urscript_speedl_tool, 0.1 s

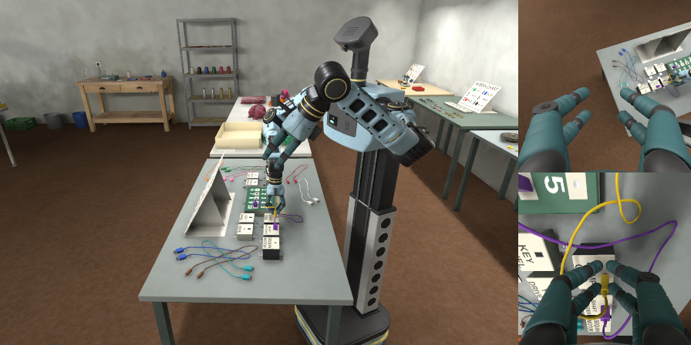R 60 796 1271, -2 99 -15, 100 1 -4, 3, tips 19 -10 131, 19 9 131, -19 12 131, -19 -12 132. L 37 294 724, -51 83 22, 39 0 92, 40, tips 19 28 131, 19 -28 131, -19 -28 131, -19 28 131. Base. Camera 888, -1 43 90, 100 2 0

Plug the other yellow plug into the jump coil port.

speedl(in_tool([0.000, 0.000, 0.000, 0.00, 0.00, 0.00]), a=5) # right
rq_move(250) # right
set_thumb([0.000, 0.000, 0.000]) # right
set_index([0.000, 0.000, 0.000]) # right
set_middle([0.000, 0.000, 0.000]) # right
set_ring([0.000, 0.011, -0.011]) # right
speedl(in_tool([0.000, 0.000, 0.000, 0.00, 0.00, 0.00]), a=5) # left
rq_move(163) # left
set_thumb([0.000, 0.000, 0.000]) # left
set_index([0.000, 0.000, 0.000]) # left
set_middle([0.000, 0.000, 0.000]) # left
set_ring([0.000, 0.000, 0.000]) # left
set_base([0.000, 0.000, 0.00])
